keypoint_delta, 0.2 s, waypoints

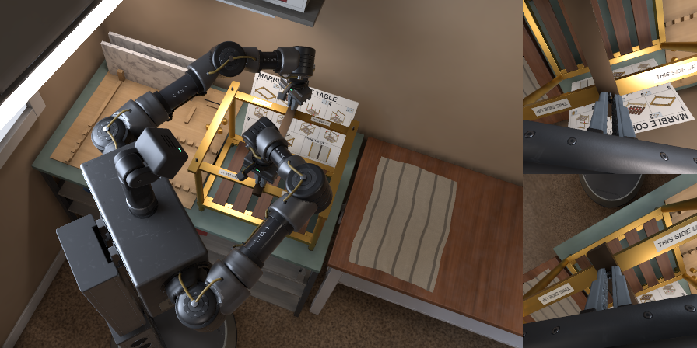R 78 1468 797, 0 100 -1, -82 0 57, 8. L 188 1456 1098, -1 100 1, -64 -1 77, 8. Base. Camera 1849, 5 87 49, 100 -5 0

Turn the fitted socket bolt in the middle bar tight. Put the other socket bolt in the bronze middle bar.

R500499500493500505507500495 L499509501505501493494500506 B500500500
